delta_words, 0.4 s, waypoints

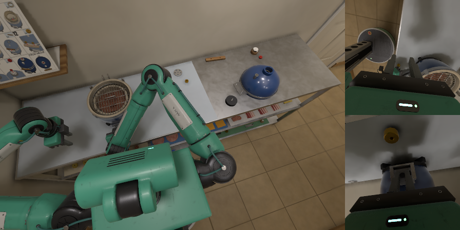R -311 867 315, -23 64 73, -95 0 -30, 14. L -464 688 198, 0 100 0, -30 0 96, 35. Base. Camera 940, -1 91 41, 100 1 0

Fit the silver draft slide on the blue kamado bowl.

R down 9 close 14 L right 0 B500500500
